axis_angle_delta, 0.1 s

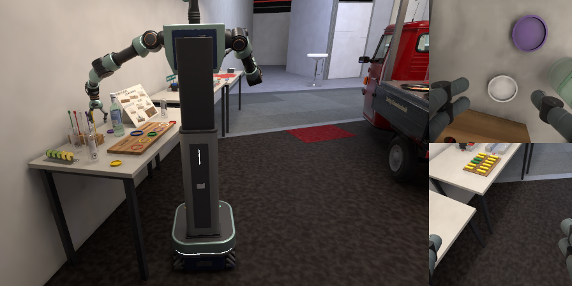R 580 -258 1296, 74 18 -64, 23 -97 0, 126, tips 0 -75 146, 12 74 147, -12 74 147. L 280 710 910, -4 0 -100, 1 -100 0, 67, tips 0 42 146, 12 -42 146, -12 -42 146. Base. Camera -1471 -56 1430, 93 -2 -38, -3 -100 -2

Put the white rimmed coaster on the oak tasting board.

right position: 0.0 0.0 0.0; thumb: 0.0 0.0 0.0; index: 0.0 0.0 0.0; middle: 0.0 0.0 0.0
left position: -2.8 -0.3 -3.1; rotation: 0.07 -0.97 -0.22 2.0; gripper: 6.8; thumb: 0.0 0.0 0.0; index: 0.0 0.0 0.0; middle: 0.0 0.0 0.0
base: 0.0 0.0 0.0
